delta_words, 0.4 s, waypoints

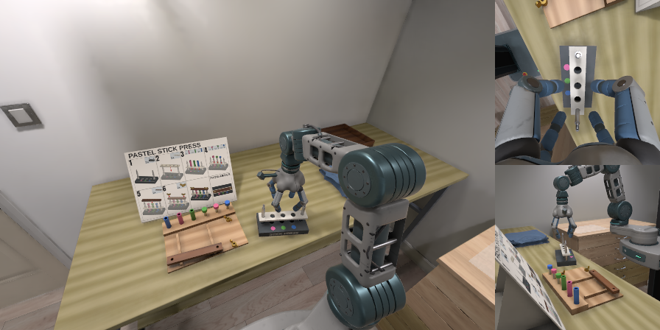R 142 578 523, 1 100 0, 65 -1 76, 69, tips 0 -44 157, 44 0 157, 0 44 157, -45 0 157. Base. Camera 725, 0 61 79, 100 0 0

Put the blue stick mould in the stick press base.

R left 52 up 26 near 2 tipaway 11 ccw 3 tipleft 3 close 24t500512500i487500499m500487499r514500499 B500500500
